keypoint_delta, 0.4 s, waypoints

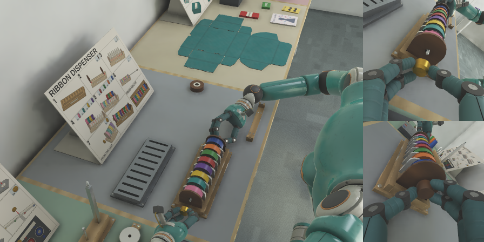R 119 920 895, -58 17 -79, -60 -75 28, 15, tips 0 -15 144, 12 17 145, -12 15 146. L 2 911 595, 34 44 83, 88 -46 -11, 16, tips 0 15 144, 12 -20 147, -12 -18 147. Base. Camera 1750, 0 68 73, 100 1 0

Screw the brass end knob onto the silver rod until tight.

R500502498490490505509511496t500526485i500478491m500478490 L499500500489507501515493499t500486494i500516495m500512496 B500500500
